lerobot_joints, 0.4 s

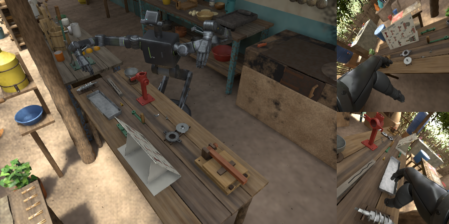R joints 94 81 -70 83 125 -84 -55, 456 -437 186, -1 11 -99, 49 87 10, 60, tips 15 10 124, 24 85 126, 6 86 125, -10 40 65, -21 39 59. L joints 41 114 7 101 114 -86 13, 351 454 398, 0 0 -100, -100 0 0, 96, tips 15 12 123, 21 -106 124, 4 -106 125, -13 -107 122, -28 -104 102. Torso joints 183. Base. Camera 1633 844 1171, -66 -34 -67, -41 91 -5
{"right_j1.pos": 93.8, "right_j2.pos": 81.0, "right_j3.pos": -69.7, "right_j4.pos": 82.9, "right_j5.pos": 124.8, "right_j6.pos": -83.9, "right_j7.pos": -55.5, "right_grip.pos": 63, "right_thumb_x.pos": 15.0, "right_thumb_y.pos": 10.1, "right_thumb_z.pos": 124.5, "right_index_x.pos": 23.9, "right_index_y.pos": 84.8, "right_index_z.pos": 125.6, "right_middle_x.pos": 5.8, "right_middle_y.pos": 86.2, "right_middle_z.pos": 125.3, "right_ring_x.pos": -10.1, "right_ring_y.pos": 40.2, "right_ring_z.pos": 65.5, "right_little_x.pos": -21.0, "right_little_y.pos": 39.2, "right_little_z.pos": 59.3, "left_j1.pos": 40.7, "left_j2.pos": 114.5, "left_j3.pos": 7.1, "left_j4.pos": 101.2, "left_j5.pos": 114.1, "left_j6.pos": -86.3, "left_j7.pos": 13.3, "left_grip.pos": 100, "left_thumb_x.pos": 15.0, "left_thumb_y.pos": 12.0, "left_thumb_z.pos": 123.1, "left_index_x.pos": 21.1, "left_index_y.pos": -105.7, "left_index_z.pos": 124.2, "left_middle_x.pos": 4.0, "left_middle_y.pos": -106.2, "left_middle_z.pos": 125.3, "left_ring_x.pos": -12.6, "left_ring_y.pos": -106.9, "left_ring_z.pos": 121.5, "left_little_x.pos": -28.2, "left_little_y.pos": -104.4, "left_little_z.pos": 102.2, "t1.pos": 183.2, "forward.pos": 0.0, "left.pos": 0.0, "turn_left.pos": 0.0}

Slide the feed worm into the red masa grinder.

{"right_j1.pos": 92.8, "right_j2.pos": 76.4, "right_j3.pos": -77.0, "right_j4.pos": 65.7, "right_j5.pos": 120.8, "right_j6.pos": -84.1, "right_j7.pos": -72.0, "right_grip.pos": 67, "right_thumb_x.pos": 15.1, "right_thumb_y.pos": 6.9, "right_thumb_z.pos": 124.4, "right_index_x.pos": 23.8, "right_index_y.pos": 85.3, "right_index_z.pos": 125.5, "right_middle_x.pos": 5.8, "right_middle_y.pos": 86.7, "right_middle_z.pos": 125.3, "right_ring_x.pos": -9.7, "right_ring_y.pos": 40.3, "right_ring_z.pos": 66.2, "right_little_x.pos": -21.4, "right_little_y.pos": 39.3, "right_little_z.pos": 59.6, "left_j1.pos": 40.7, "left_j2.pos": 114.6, "left_j3.pos": 7.3, "left_j4.pos": 101.0, "left_j5.pos": 114.3, "left_j6.pos": -86.4, "left_j7.pos": 13.2, "left_grip.pos": 100, "left_thumb_x.pos": 15.0, "left_thumb_y.pos": 12.0, "left_thumb_z.pos": 123.1, "left_index_x.pos": 21.1, "left_index_y.pos": -105.6, "left_index_z.pos": 124.2, "left_middle_x.pos": 4.0, "left_middle_y.pos": -106.2, "left_middle_z.pos": 125.3, "left_ring_x.pos": -12.6, "left_ring_y.pos": -106.9, "left_ring_z.pos": 121.5, "left_little_x.pos": -28.2, "left_little_y.pos": -104.4, "left_little_z.pos": 102.2, "t1.pos": 182.1, "forward.pos": -0.1, "left.pos": 0.1, "turn_left.pos": 0.0}
